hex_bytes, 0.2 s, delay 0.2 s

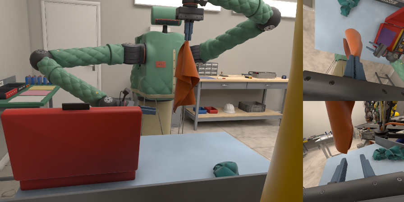R 19 282 1016, 100 8 2, 2 1 -100, 34. L 156 -52 1017, 0 100 0, -97 0 -23, 2. Base. Camera 504, 1 22 97, 100 -4 0

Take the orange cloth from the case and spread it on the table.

7F3800824817839803B0D7FB7FE8068037FE947F34800800800
